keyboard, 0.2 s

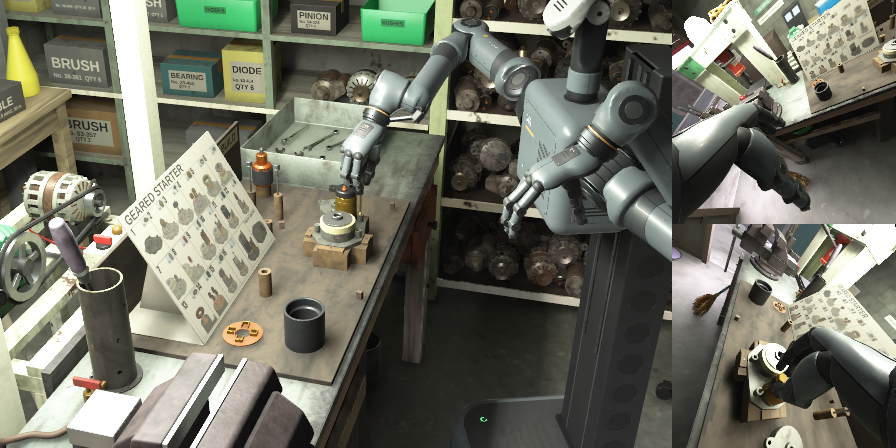R 53 882 1743, -3 100 -3, -68 -5 -73, 18, tips 17 29 123, 25 64 124, 6 64 124, -13 40 64. L 330 672 1193, 0 100 -1, 100 0 8, 96, tips 17 13 122, 29 -106 123, 6 -107 125, -18 -107 121. Base. Camera 1848, 0 49 87, 100 1 0

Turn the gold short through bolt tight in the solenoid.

R> w1 q4
